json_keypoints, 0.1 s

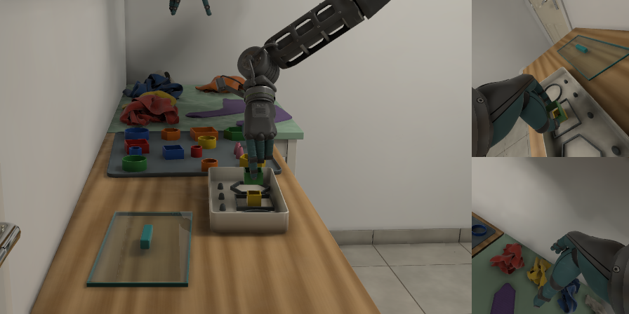R 432 -298 349, 1 1 -100, 100 0 1, 96, tips 15 -12 123, 21 106 124, 4 106 125, -13 107 122. L 337 609 78, -1 0 -100, -6 -100 0, 20, tips 15 -21 124, 15 -69 125, 7 -45 63, -10 -42 56. Base. Camera 508 1805 447, -11 -96 -27, -99 11 2
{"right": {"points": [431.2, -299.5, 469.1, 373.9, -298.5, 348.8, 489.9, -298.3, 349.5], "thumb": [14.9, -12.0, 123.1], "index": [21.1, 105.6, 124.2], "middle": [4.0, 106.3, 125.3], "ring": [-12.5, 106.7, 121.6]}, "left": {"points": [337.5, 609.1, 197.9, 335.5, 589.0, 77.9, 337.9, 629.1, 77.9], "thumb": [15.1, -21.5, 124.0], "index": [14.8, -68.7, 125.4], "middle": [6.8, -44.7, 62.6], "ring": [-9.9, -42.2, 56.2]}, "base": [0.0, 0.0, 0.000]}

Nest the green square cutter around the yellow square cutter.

{"right": {"points": [431.2, -299.9, 469.3, 374.0, -299.0, 348.9, 490.0, -298.9, 349.6]}, "left": {"points": [334.5, 619.9, 190.9, 333.1, 606.9, 71.0, 334.4, 631.8, 70.8], "thumb": [16.3, -40.8, 119.2], "index": [18.1, -49.5, 119.4], "middle": [6.8, -44.7, 62.5]}}
